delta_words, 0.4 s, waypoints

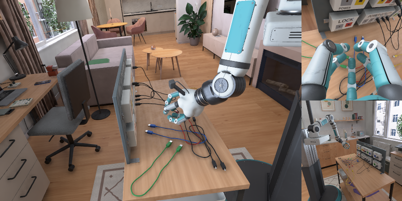R 42 383 592, -61 61 50, 78 36 51, 24, tips 0 -20 146, 20 -6 146, 12 16 146, -12 17 146, -19 -6 147. Base. Camera 1410, -4 48 87, 100 9 0

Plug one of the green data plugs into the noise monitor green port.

R right 7 down 59 near 15 tipnear 6 cw 23 tipright 6 close 1t500500500i499500500m500500500r500500500l500500500 B500500500
